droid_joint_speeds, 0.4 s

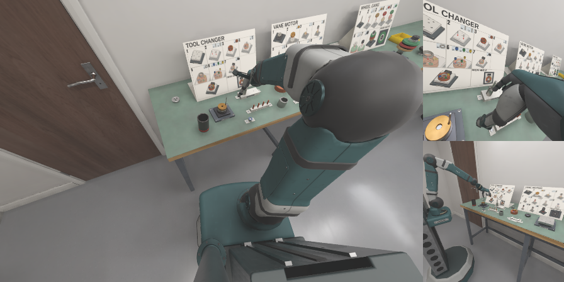R joints 8 4 120 11 27, 582 -46 1013, 22 24 -95, 87 -49 8, 47, tips 15 4 125, 15 89 126, 7 44 74. Torso joints 546. Base. Camera 8 166 1483, 52 -5 -85, -10 -99 0

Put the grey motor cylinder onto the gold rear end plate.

[0.49, 0.15, 0.00, -0.30, 0.67, 0.56, -0.002, 0.007, -0.001, -0.002, -0.003, -0.001, -0.002, 0.000, 0.004, 0.000, 0.000, 0.000, 0.000]
